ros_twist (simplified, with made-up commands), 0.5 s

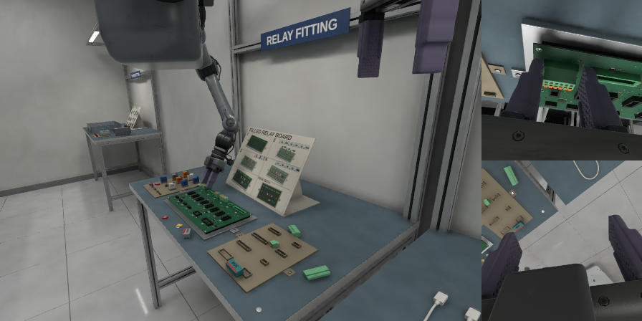R 329 -360 462, 0 0 -100, 0 -100 0, 94. L 62 393 40, -45 -24 -86, 47 -88 0, 38. Base. Camera 94 -671 443, 11 95 -28, 99 -13 -4

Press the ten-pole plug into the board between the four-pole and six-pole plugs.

right_twist: {linear: {x: 0.000, y: 0.000, z: 0.000}, angular: {x: 0.00, y: 0.00, z: 0.00}}
right_gripper: {position: 0.094}
left_twist: {linear: {x: 0.083, y: -0.076, z: 0.066}, angular: {x: 0.28, y: 0.04, z: 0.53}}
left_gripper: {position: 0.041}
cmd_vel: {linear: {x: 0.000, y: 0.000}, angular: {z: 0.000}}
